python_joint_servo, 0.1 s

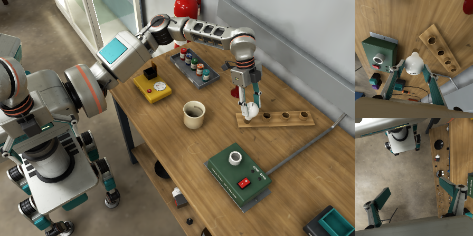R joints 157 -6 -78 65 -106 146 -153, 411 82 344, 0 0 -100, 0 100 0, 144. L joints 32 112 -7 74 -92 93 139, 535 764 172, 42 3 -91, -8 100 -1, 58. Torso joints 145. Camera 923 156 994, -49 34 -80, 56 83 0
right.servo_j([2.747, -0.107, -1.356, 1.133, -1.845, 2.545, -2.679])
right.gripper.move(0.144)
left.servo_j([0.566, 1.961, -0.121, 1.284, -1.601, 1.616, 2.423])
left.gripper.move(0.058)
torso.move(0.145)

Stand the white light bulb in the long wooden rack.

left.servo_j([0.685, 1.940, -0.274, 1.234, -1.637, 1.608, 2.403])
left.gripper.move(0.054)
